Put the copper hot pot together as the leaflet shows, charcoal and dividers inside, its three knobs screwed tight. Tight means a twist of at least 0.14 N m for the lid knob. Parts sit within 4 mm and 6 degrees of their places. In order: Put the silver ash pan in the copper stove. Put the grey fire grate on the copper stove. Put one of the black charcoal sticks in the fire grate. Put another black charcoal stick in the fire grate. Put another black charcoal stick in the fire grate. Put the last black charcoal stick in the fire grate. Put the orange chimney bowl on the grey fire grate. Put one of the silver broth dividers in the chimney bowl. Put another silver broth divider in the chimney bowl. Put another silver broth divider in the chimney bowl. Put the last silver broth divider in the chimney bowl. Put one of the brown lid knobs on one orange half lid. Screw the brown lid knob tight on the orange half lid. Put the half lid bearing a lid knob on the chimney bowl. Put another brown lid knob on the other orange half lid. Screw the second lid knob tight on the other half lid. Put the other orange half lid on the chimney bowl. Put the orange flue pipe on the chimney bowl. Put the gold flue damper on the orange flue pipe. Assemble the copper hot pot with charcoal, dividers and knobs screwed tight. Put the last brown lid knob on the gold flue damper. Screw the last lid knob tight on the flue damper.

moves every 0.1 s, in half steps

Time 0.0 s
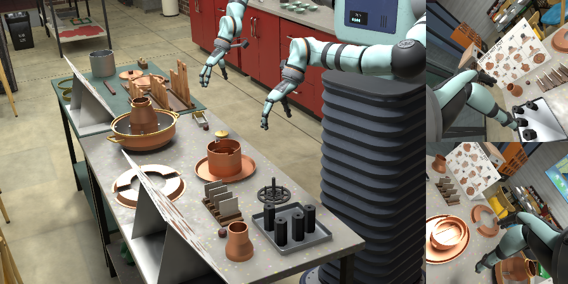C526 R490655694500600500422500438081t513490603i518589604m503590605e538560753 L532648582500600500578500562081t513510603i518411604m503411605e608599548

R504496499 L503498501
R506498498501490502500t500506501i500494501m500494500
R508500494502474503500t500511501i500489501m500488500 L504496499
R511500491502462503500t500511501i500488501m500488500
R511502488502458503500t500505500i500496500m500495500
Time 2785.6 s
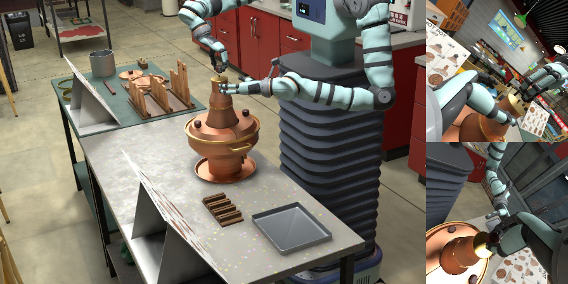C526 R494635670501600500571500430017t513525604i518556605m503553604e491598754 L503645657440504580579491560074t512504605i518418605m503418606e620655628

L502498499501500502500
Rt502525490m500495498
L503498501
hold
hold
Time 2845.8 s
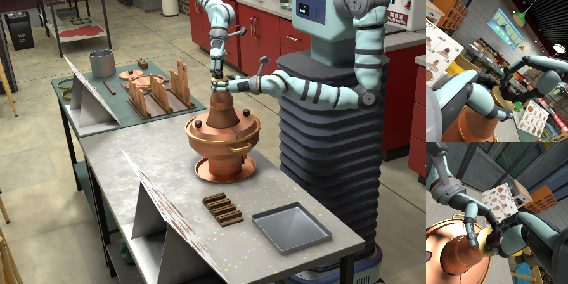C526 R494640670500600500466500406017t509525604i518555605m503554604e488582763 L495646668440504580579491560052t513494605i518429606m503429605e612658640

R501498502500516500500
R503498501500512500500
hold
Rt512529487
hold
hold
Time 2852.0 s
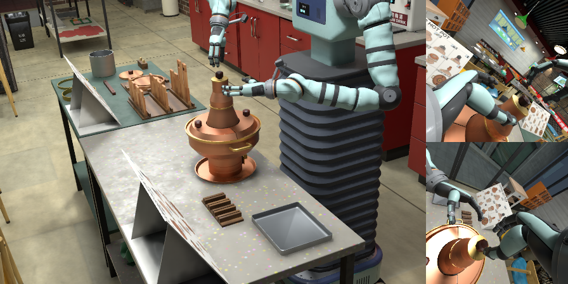C526 R494629669500600500460500408036t513515604i518563605m503564605e488575763 L506645654440504580579491560074t513504604i518417605m503417606e623653625

R501498504500498500500
L502498503
hold
R501496504t500497500i500503500m500503500 L503496498497500499500t500502500i499497500m500497500
R486492522t500492500i500509500m500508500 L502492477484502491500t500506499i500494499m500493500
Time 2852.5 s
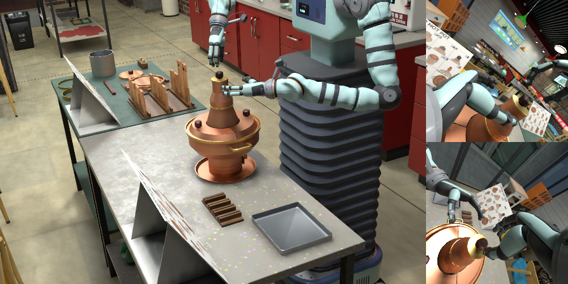C526 R494629670500600500461500408037t513514604i518564605m503564605e488575764 L506645654440505580579491560076t513505604i518416605m503417606e623653625

R471490543t500486500i499514500m500513500 L502486456473502482500i500495499
R461494560t500483500i499517500m500517500 L500482442463504474500
R452502568t500482499i500514500m500518500 L500480435456504470500
R448506573i500509500m500513500 L500478432453504469500
R446508577i500507499 L500480432453504469500
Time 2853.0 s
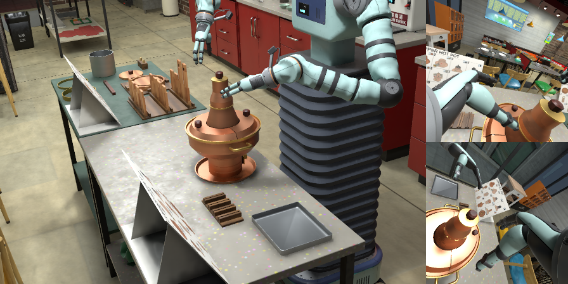C526 R481630688500600500461500408081t513491604i518586605m503588606e491575781 L506642635450551570580494560081t513510603i518411604m503410606e617643607

R447508579 L500480432456502470500
R447508579t500499500 L499480433456502470500
R446508577 L500480435453502469500
R446510577 L500480435453502469500
R444510578 L499482433454502468500
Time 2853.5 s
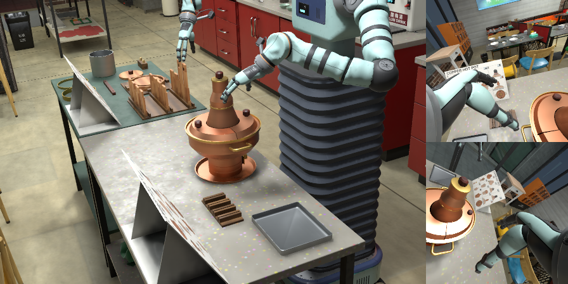C526 R465633710500600500461500408081t513490603i518588605m503589606e497575798 L506639615472587540580498561081t513510603i518411604m503410606e607623589

R446508577 L499484433454502468500
R446508577 L498484436454500468500
R449508575 L500484440456500470500
R461506560 L501486451464500476500
R473502539 L499490467476500485500
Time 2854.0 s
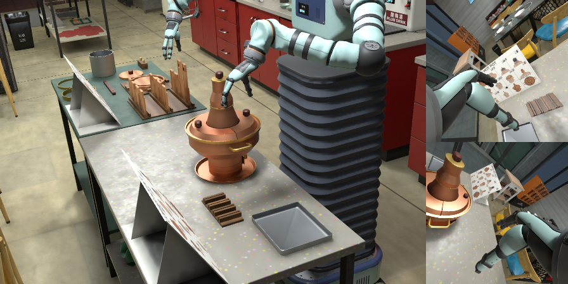C526 R452635728500600499461500408081t513490603i518588605m503589606e503577807 L506636599496600506579500561081t513510603i518411604m503410606e595608584

R487500521 L501494483487500492500
hold
hold
hold
hold
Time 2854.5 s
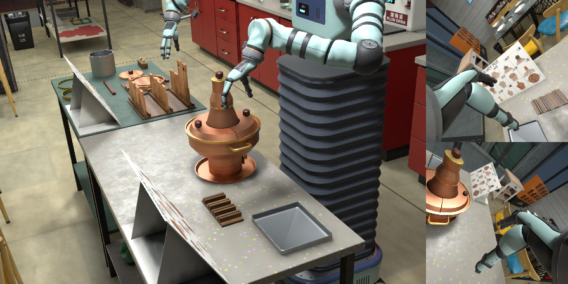C526 R450636730500600500461500408081t513490603i518588605m503589606e503577808 L506636596500600500579500561081t513510603i518411604m503410606e594607584

hold
hold
L503498501
hold
hold
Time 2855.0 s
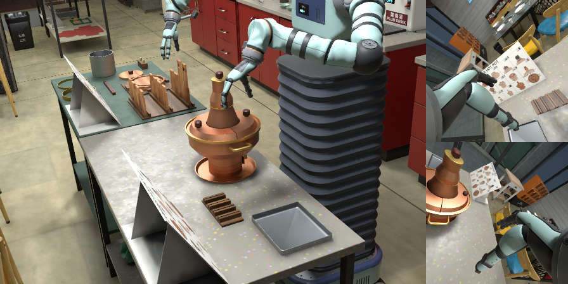C526 R450636730500600500461500408081t513490603i518588605m503589606e503577808 L506636596500600500579500561081t513510603i518411604m503410606e594607584

hold
hold
hold
hold
hold
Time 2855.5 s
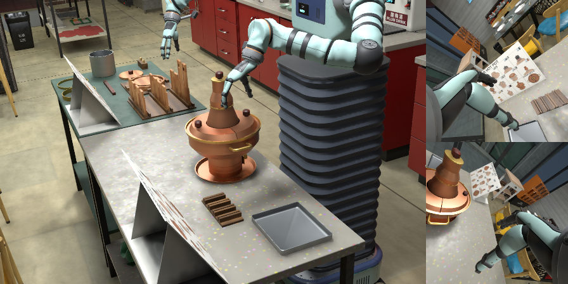C526 R450636730500600500461500408081t513490603i518588605m503589606e503577808 L506636596500600500579500561081t513510603i518411604m503410606e594607584

done
